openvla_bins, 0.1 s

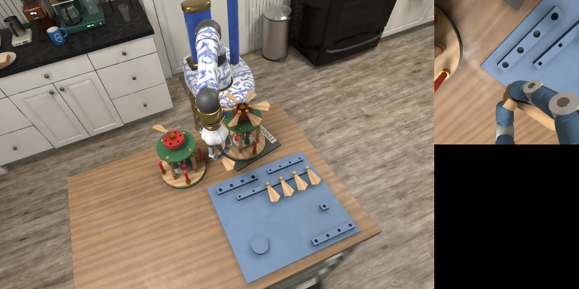R 6 32 1005, 14 64 75, 58 57 -59, 78, tips 0 -115 125, 12 5 148, -11 4 148. Base. Camera 1033, -8 -61 -79

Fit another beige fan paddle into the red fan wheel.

110 118 127 126 124 123 113 128 128 128 128 128 128 128 128 128 128 128 128
